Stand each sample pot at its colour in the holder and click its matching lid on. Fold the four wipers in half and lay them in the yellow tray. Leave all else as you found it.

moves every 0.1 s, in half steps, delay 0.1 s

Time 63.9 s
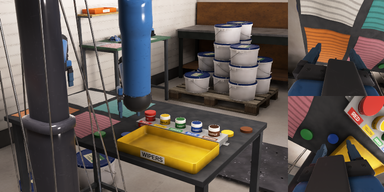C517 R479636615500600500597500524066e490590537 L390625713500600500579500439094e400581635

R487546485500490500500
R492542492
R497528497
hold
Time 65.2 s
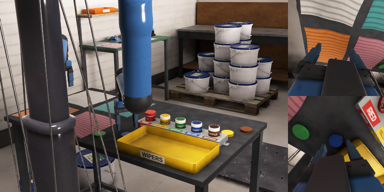C517 R477650612500600500595500531066e490591533 L391625713500600500579500439094e400581635

R500532500
R500528500
R500522500
hold
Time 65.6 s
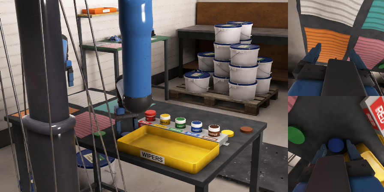C517 R476657612500600500595500531066e490591534 L391625713500600500579500439094e400581635

R500502500
R500500500500500500460
R500500500500500500460
R500500500500500500460
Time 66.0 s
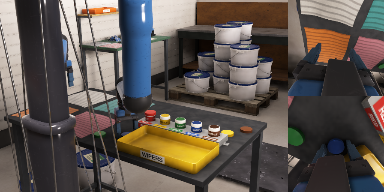C517 R476658612500600500595500531066e490591534 L391625713500600500579500439094e400581635

R500500500500500500460
R500500500500500500490
R500500500500500500490
R500500500500500500490
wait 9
R500490500
R500476500
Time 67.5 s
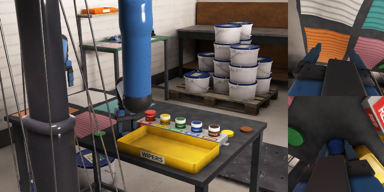C517 R477658612500600500595500531052e490591534 L391625713500600500579500439094e400581635

R500456500
R500438500
R500428498
R504426499500502500500
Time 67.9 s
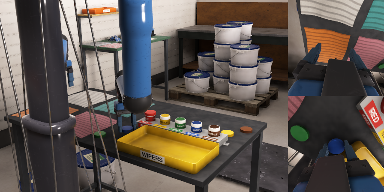C517 R477649612500600500595500531052e490591534 L391625713500600500579500439094e400581635

R525436498500510500500
R548452497498518500500
R565476495498524500500
R576492494500526500500
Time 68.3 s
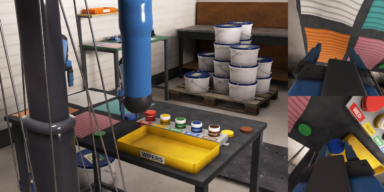C517 R480636612500600501597500526052e491591534 L390625713500600500579500439094e400581635

R580498493500528500500
R580498493500530498500
R580496495499530498500
R580496495499528498500
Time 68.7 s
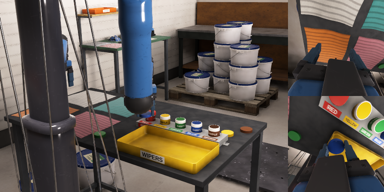C517 R499634611499600500600501502052e491591533 L391625713500600500579500439094e400581635

R580498495500528498500
R580498495500528498500
R580498495500530498500
R580498495500530500500
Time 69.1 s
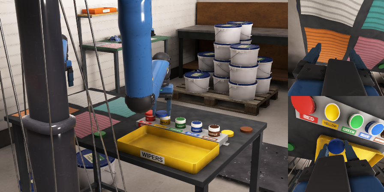C517 R517633609499600500598501480052e493591535 L390625713500600500579500439094e400581635

R580496495500528500500
R580496495499528498500
R580496495499528498500
R578498494500528498500
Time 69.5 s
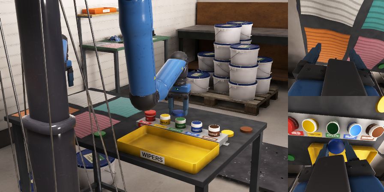C517 R534633608499600500591501459052e497590540 L391625713500600500579500439094e400581635

R571500495500528498500
R561504494500524500500
R538510497500514500500
R515516499
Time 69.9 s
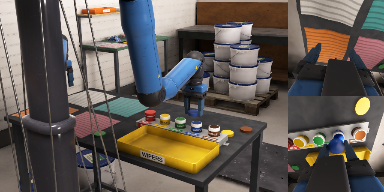C517 R550633607499600500581501441052e503589544 L391625713500600500579500439094e400581635

R504512501
hold
hold
hold
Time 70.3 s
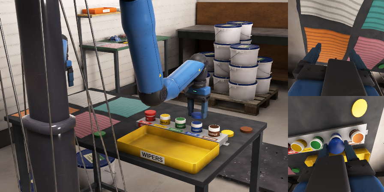C517 R552635607500600500580500440052e503589545 L391625713500600500579500439094e400581635

R499506498
R499512498
R498514500
R498514500
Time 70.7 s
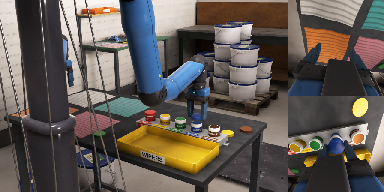C517 R552637607500600500580500440052e503589545 L391625713500600500579500439094e400581635

R498514500
R498516500
R500516500
R500514500
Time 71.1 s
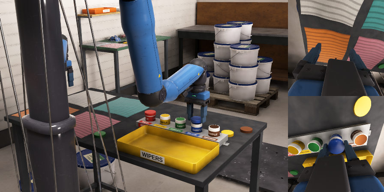C517 R552641607500600500580500440052e503589544 L390625713500600500579500439094e400581635

R500514500
R500516500
R500516498
R500514498
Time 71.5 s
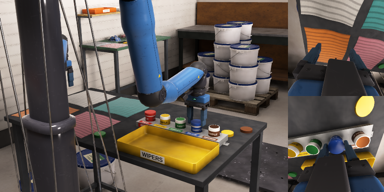C517 R552644607500600500580500440052e503589544 L391625713500600500579500439094e400581635

R500518498
R500522498
R500522498
hold
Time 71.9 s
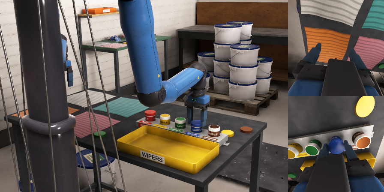C517 R552645607500600501580500440052e503589544 L390624713500600500579500439094e400581635

R499520498
hold
hold
R499512498
R499506498
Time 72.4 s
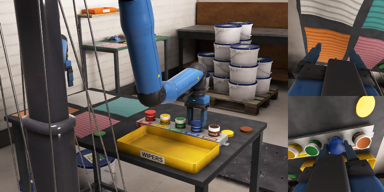C517 R552645607500600501580500440052e503589544 L390625713500600500579500439094e400581635

R499500498
R499494498
R499488498
R499484498
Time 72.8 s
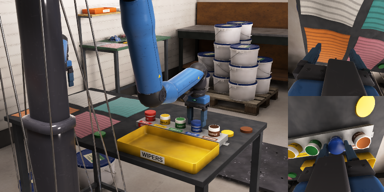C517 R552645607500600500580500440052e502589544 L391625713500600500579500439094e400581635

hold
hold
R500498500
hold
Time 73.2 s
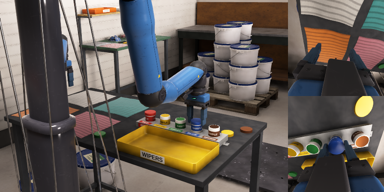C517 R552643607500600500580500440052e502589544 L390624713500600500579500439094e400581635

hold
R498502500
R498506500
R500510498
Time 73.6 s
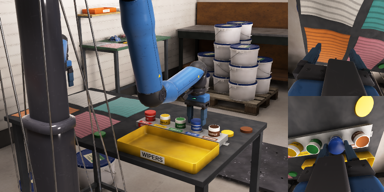C517 R552643607500600500580500440052e503589544 L391625713500600500579500439094e400581635

R500510498
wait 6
R499498498
hold
hold
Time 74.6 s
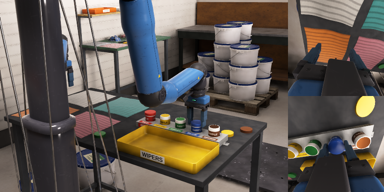C517 R552645607500600500580500440052e502589544 L391625713500600500579500439094e400581635

R498498500500500500514
hold
hold
hold
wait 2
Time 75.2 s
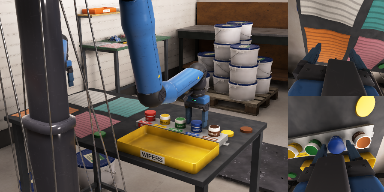C517 R552645607500600500580500440066e502589543 L391625713500600500579500439094e400581635

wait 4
R500500500
hold
hold
R500490500
R500478500
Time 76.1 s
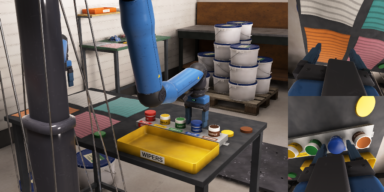C517 R552645607500600500580500440066e502589544 L391625713500600500579500439094e400581635

R498460500
R487448501
R460458503500492500500
R433476506498482500500
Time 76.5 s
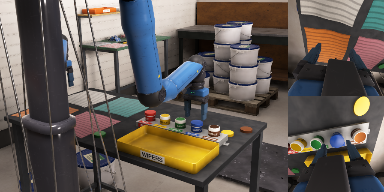C517 R549636607500600501580500440066e502589544 L391625713500600500579500439094e400581635

R418490507498476500500
R416498508500476502500
R416502506500478502500
R416502506500478500500
